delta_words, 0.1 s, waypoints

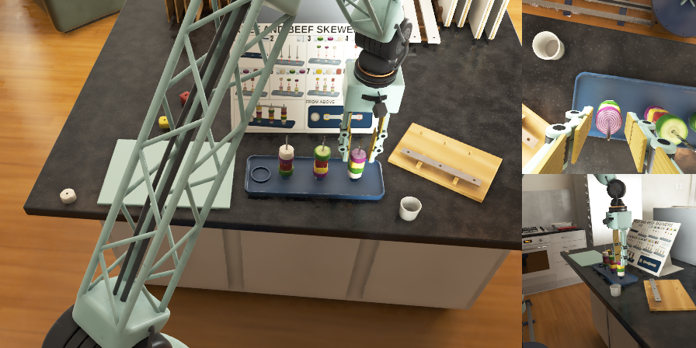R 237 905 845, 0 100 0, -100 0 5, 51. Camera 1018, -1 76 65, 100 1 0

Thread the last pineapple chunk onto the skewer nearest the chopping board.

R up 1 tipaway 0 open 1
